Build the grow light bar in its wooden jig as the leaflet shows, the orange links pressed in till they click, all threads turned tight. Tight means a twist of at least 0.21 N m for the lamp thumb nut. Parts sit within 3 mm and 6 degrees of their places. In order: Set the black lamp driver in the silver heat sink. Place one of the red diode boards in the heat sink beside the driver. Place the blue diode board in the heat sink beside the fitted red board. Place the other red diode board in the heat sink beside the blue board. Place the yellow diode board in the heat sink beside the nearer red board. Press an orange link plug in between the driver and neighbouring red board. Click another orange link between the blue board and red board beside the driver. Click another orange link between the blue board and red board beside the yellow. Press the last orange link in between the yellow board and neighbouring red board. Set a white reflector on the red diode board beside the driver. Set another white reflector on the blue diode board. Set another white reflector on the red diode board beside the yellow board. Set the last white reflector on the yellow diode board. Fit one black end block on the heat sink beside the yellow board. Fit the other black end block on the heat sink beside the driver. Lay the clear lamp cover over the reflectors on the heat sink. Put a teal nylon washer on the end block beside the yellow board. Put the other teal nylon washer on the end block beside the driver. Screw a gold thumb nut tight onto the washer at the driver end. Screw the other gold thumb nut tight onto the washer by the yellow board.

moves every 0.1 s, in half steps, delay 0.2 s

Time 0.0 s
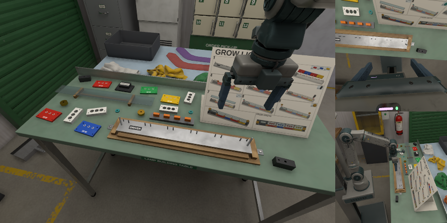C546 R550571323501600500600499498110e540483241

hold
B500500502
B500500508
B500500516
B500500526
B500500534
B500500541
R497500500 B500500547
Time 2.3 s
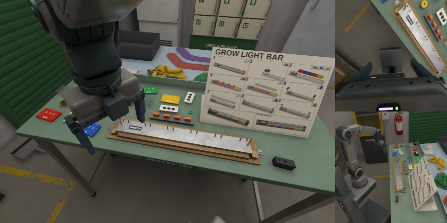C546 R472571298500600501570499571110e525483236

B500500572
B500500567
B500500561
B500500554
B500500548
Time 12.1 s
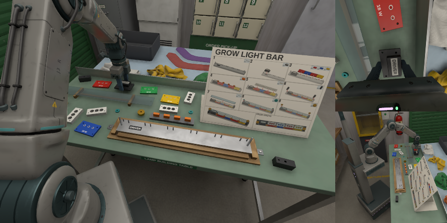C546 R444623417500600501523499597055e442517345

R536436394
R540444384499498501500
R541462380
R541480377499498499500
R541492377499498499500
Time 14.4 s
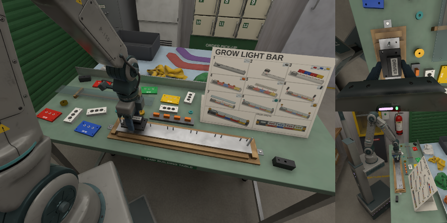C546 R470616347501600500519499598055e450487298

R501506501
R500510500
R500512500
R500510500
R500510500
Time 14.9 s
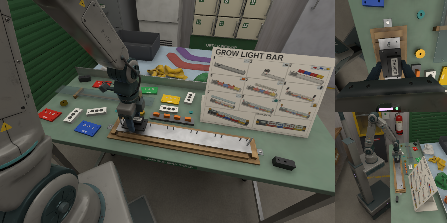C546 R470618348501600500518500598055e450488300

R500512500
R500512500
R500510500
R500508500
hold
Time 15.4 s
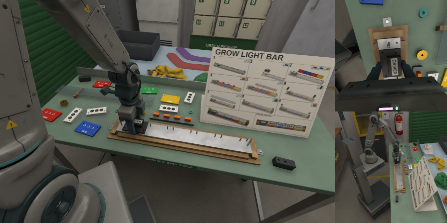C546 R470621348501600500518499598055e451489303

R500504500
hold
R500504500500500500500
hold
hold
R500500500
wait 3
R500500500500500500511
hold
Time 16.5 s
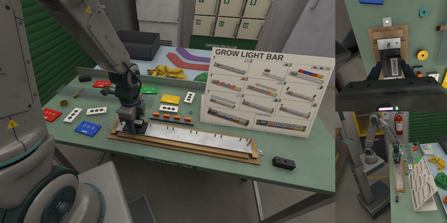C546 R470622348501600500518500598055e451489303

hold
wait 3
R499492501
R496482501
R482468504
R463458508500502500500
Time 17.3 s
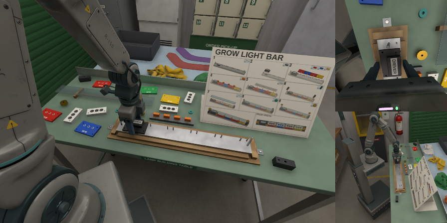C546 R470620348501600500518500598066e451489303

R435464514
R414478518500504500506
R397490524499504501500
R387496525500504503500
R383498526501504501500
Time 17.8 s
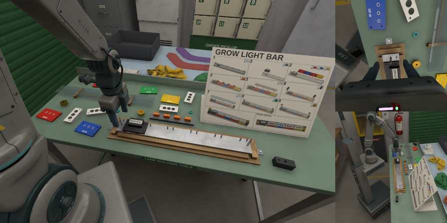C546 R454613351501600500521499598072e445486296

R383500526500504500500
R383500526499504501500
R383500526500506503500
R381500525501506501500
R381500525500504500500
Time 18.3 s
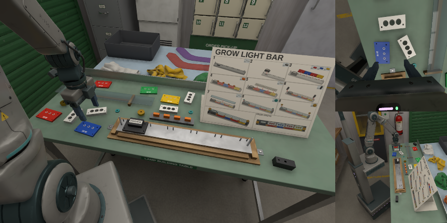C546 R422612357500600500524500597072e437488300

R383500526500504500500
R384500528501504501500
R385508526501504501500
R391520524499504501500
R409532519499504501500
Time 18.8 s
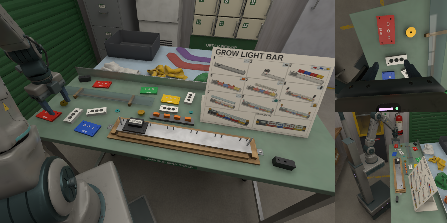C546 R390612364500600501529499596072e425492309

R433538515
R460534508
R482524504
R493512501501500501500
R499504501
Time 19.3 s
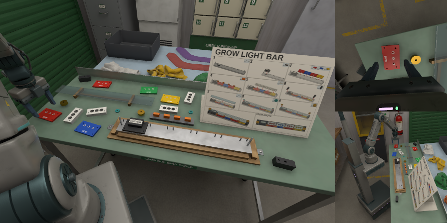C546 R371620368500600500531500595072e412501318

hold
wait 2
R500502500
R500506500
R501516501500502500500
R501524501
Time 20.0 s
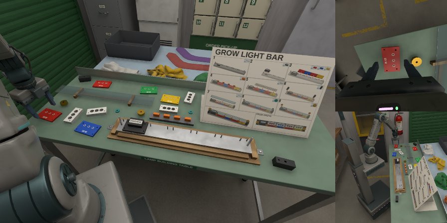C546 R371621368499600500531500595072e412502319

R501528501
R501526501
R500518500
R500510500
hold
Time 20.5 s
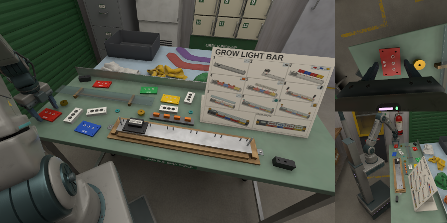C546 R371627368499600500532500595072e410504322

hold
R500500500501500499472
hold
R500498500500500500500
hold
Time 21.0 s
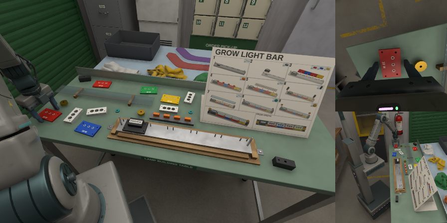C546 R371629368500600501532499595072e409505323

hold
hold
R500492500
R501480499
R513454496
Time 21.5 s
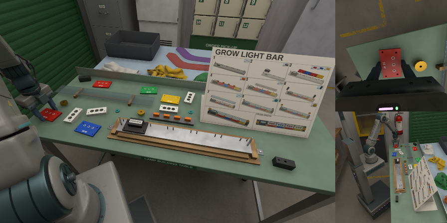C546 R371628368500600501532499595055e409505323

R528432494
R554418489500498500500
R578420482
R600440476500496500500
R613462475
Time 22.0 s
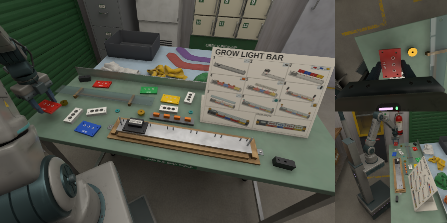C546 R379613367500600501531499595055e417497315

R619482475499496499500
R619492475499496499500
R620498474499496499500
R620500474500496500500
R620500474500496500500
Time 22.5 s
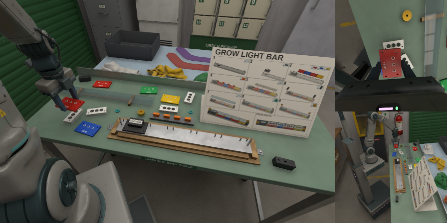C546 R410606360500600501528499596055e432488300

R619500472
R619500472500496497500
R620500474
R619498475500496500500
R619500475500496500500
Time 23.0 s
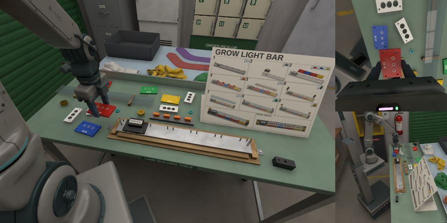C546 R443606353500600501524499597055e441485291

R620500474501496499500
R620502474500496497500
R615510476499496499500
R605522478499496499500
R583536482
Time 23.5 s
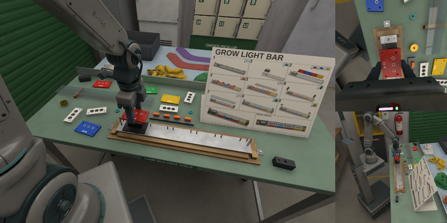C546 R475606347500600501521499598055e447485290

R559542486501498499500
R533536493
R514524497
R504512499
R500504500
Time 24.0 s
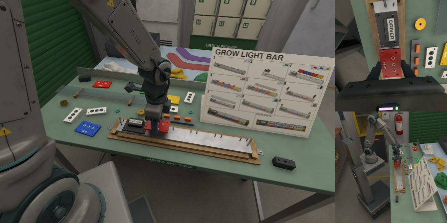C546 R492615343500600501519499598055e456488299

R499502501
hold
hold
hold
hold
R500502500
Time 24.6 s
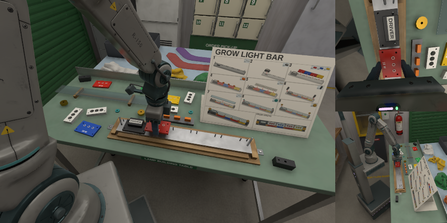C546 R492616343500600501519499598055e457489301

R500504500
R499508499
R499510499
R500512500
R501510501
R500510500
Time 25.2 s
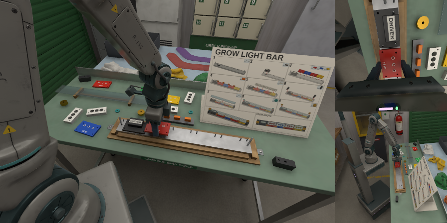C546 R492618343500600501519499598055e457490302

R500510500
R500512500
R500512500
hold
R500502500
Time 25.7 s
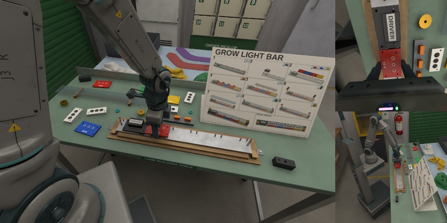C546 R492621343500600501519499598055e459491305

hold
hold
R500500500
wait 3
R500500500500500500511
hold
hold
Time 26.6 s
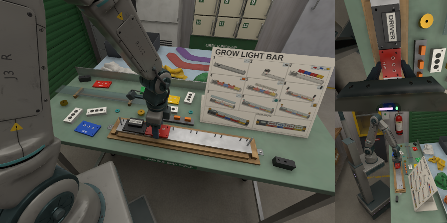C546 R492622343500600501519499598055e459491305

hold
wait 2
R496490501
R489478503
R467454504
R443436505500502500500
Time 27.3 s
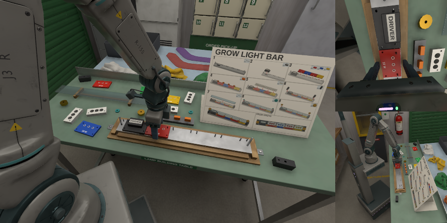C546 R491621343500600501519499598066e459491305

R412438508500506500500
R390454511499506501506
R378474514499506501500
R374490512499506501500
R371502512499508501500
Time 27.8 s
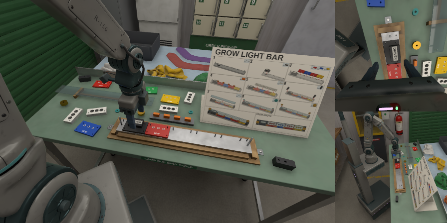C546 R470607345501600501522499598072e448485290

R371512515499508501500
R371530515499508501500
R378544514500506503500
R395554511500506503500
R418554508
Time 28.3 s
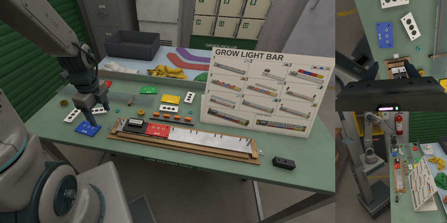C546 R436610348501600500529500596072e441485290

R449544505500502500500
R475528503500502500500
R490514501
hold
hold
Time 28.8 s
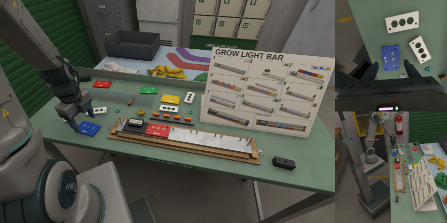C546 R420621350500600500532500595072e434489303

R500500500
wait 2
R500502500
R500506500
R500516500
R500524500501500501500
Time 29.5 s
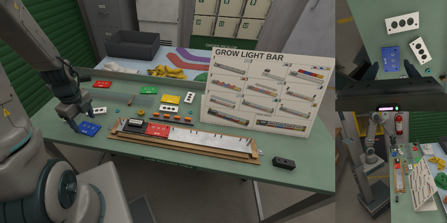C546 R420622350500600500532500595072e433489304

R500526500
R501524499
R500518500
R500510500
R500504500
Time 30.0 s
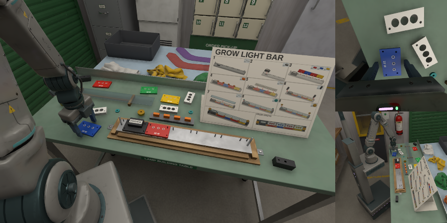C546 R420628350499600501531500595072e432491309

hold
hold
R501498501500500500473
hold
R500500500
hold
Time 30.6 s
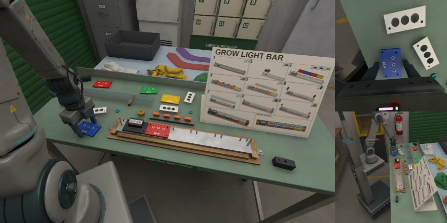C546 R420629350499600501531500595055e432492311

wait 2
R500492500
R503480500
R511456500
R525434497
R551420492500498500500
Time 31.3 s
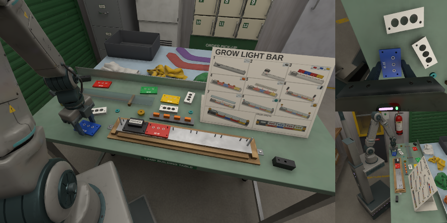C546 R420627350499600501531500595055e433491309

R576420489500496500500
R599438486500496500500
R610462486500496500500
R617482485499494499500
R620492485499494499500
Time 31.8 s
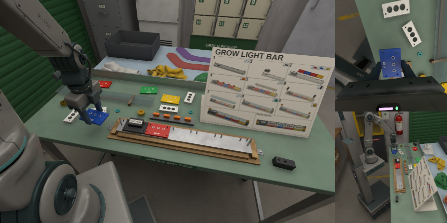C546 R437608348499600501529499596055e441485288

R620498485
R620500485501496499500
R622500486500494497500
R622500486500494497500
R620502485499496499500
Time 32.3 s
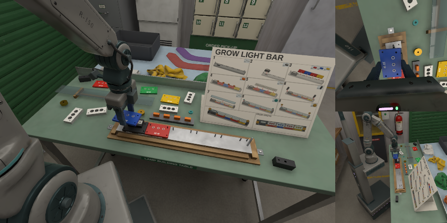C546 R468606344499600501525500597055e446484287

R620504485500496500500
R615512485500494500500
R605524486
R582536489500496497500
R558540493
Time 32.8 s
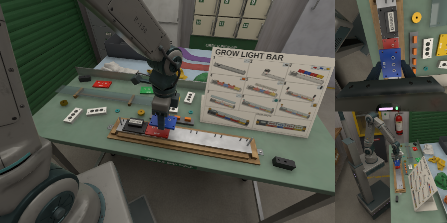C546 R500607341499600500520500598055e456487296

R530534496
R513524499
R504512499
R500504500
hold
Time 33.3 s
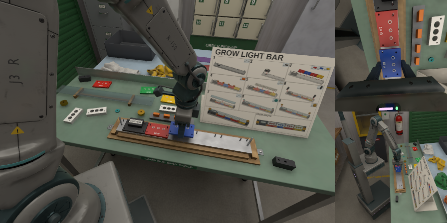C546 R514615339500600500518500598055e466492305

hold
R500500500
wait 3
R500500500
R500504500
R500506500
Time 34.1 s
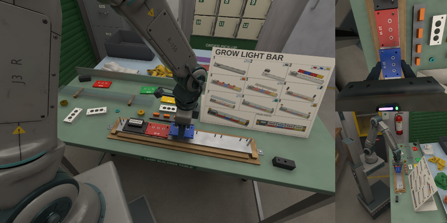C546 R514616339500600500518500598055e466493305

R500510500
R500510500
R500512500
R500510500
R500510500
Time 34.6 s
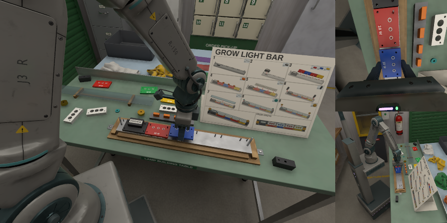C546 R514618339500600500518500598055e467493306

R500510500
R500512500
R500510500
hold
hold
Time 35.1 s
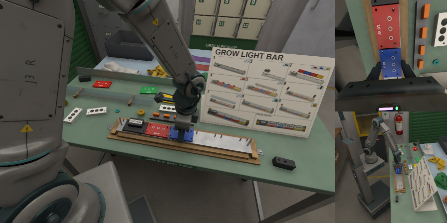C546 R514622339500600500518500598055e469495308

hold
R500502500500500500511
hold
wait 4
R499488501500502500500
R491476506500506500500
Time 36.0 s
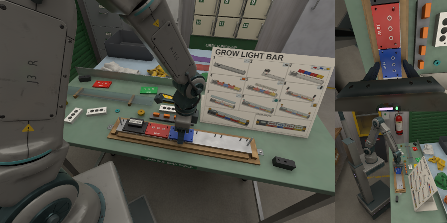C546 R514622339500600500518500598066e469495308

R476462521500520500500
R457454537500534500500
R439462555500552500500
R423480568500568500506
R413494577499576501500
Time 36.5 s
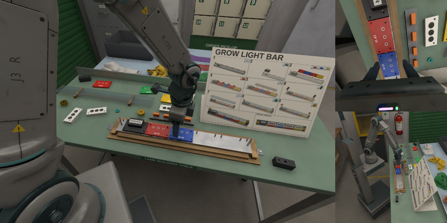C546 R509615343500600501532500595066e462492306

R409498582499580501500
R409500582500582500500
R409500582500582500500
R408500580501580501500
R408500580501582501500
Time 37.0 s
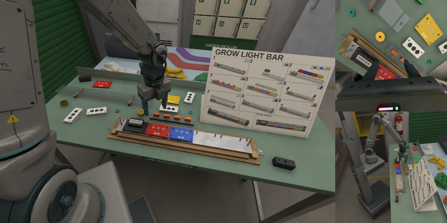C546 R486612363500600500585500552072e449492312

R408500580500582500500
R408500583500580500500
R408500583500580500500
R409498582501582501500
R409500582501582501500e426544539
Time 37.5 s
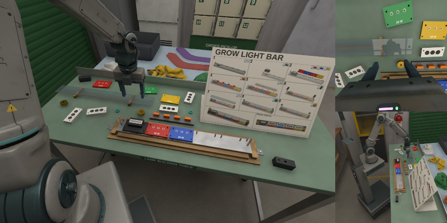C546 R461612385500600500598500481072e433498322

R408500580501582501500
R406500582499580501500
R409500582499580501500
R411508580500580500500
R412516576503578500500
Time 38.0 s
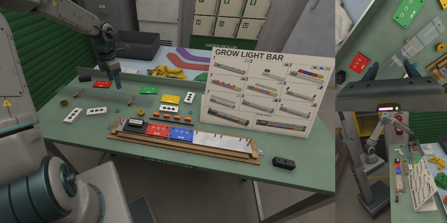C546 R436612406500600500558500419072e413511332

R426530565501566501500
R443540551501552501500
R466538534500532500500
R483526517500516500500
R494514506501508501500
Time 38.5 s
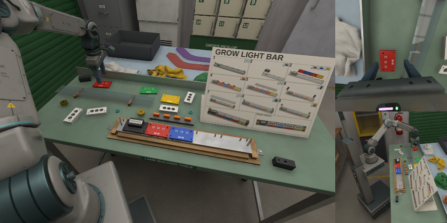C546 R415617424500600500498500400072e401529343

R499506501
R500502500
hold
hold
hold
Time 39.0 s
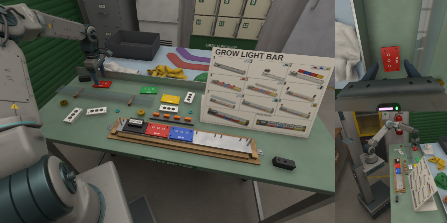C546 R412621426499600500490500401072e400533345

R500502500
R500506500
R500516500
R500524500
R500526500
R501526499
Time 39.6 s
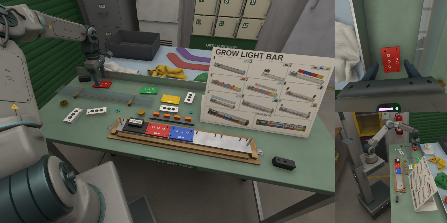C546 R412623426499600500490500401072e400534345

R501518499
R500510500500498500500
hold
hold
R500500500500500500473
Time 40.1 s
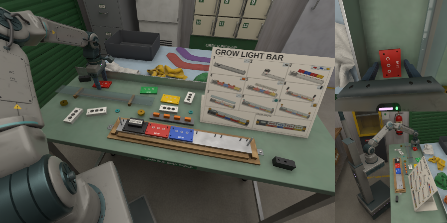C546 R412629426499600500490500400072e400536346

hold
hold
hold
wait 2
R500490500
R501476499
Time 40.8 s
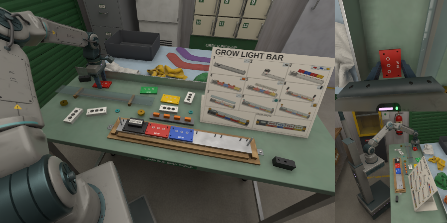C546 R412629426499600500491500400055e400536346

R511452492e499476484
R524436482
R547438465500502500500
R569452448
R586472434499502499500
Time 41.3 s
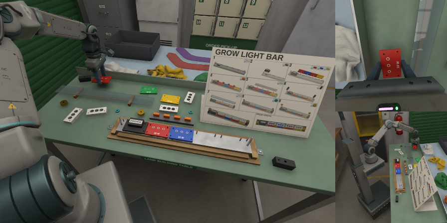C546 R416618424499600500491500400055e400531343

R595486428
R601496425500502500500
R602498424500502500500
R599500421499502499500
R598500423499502499500
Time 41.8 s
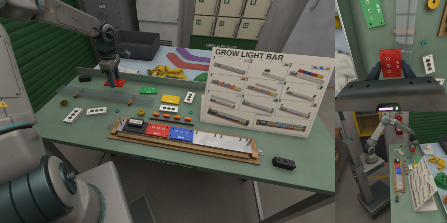C546 R440613406499600501489500401055e408515335

R599498424500502500500e540470483
R602498424500502500500
R599500424
R599500424499502499500
R599500424500504500500
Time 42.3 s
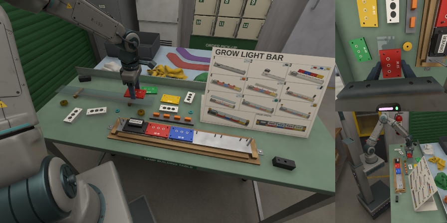C546 R467613386499600501487501401055e420506330

R599500424
R599498424
R599498424499502499500
R599500424
R599500424500502500500
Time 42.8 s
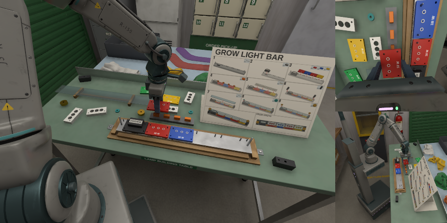C546 R494613366499600501486501401055e435501327

R601500423500502500500
R599500424
R595500428499502499500e561514504
R588500432e558516504
R569504445500502500500
